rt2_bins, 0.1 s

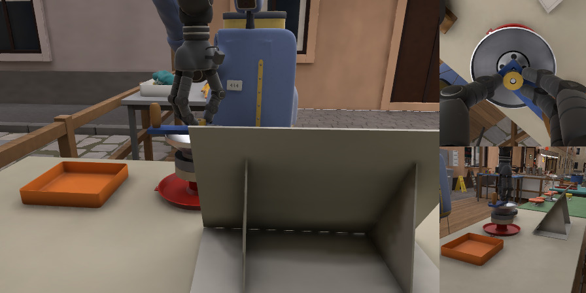R 749 -54 1000, 0 1 -100, 76 -65 -1, 28, tips 0 -27 176, 15 24 178, -15 23 177. Base. Camera 1488 136 1185, -93 -17 -32, -18 98 0

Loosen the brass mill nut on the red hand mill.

0 128 128 128 128 129 89 201 128 128 128 128 128 128 128 128 128 128 128 128
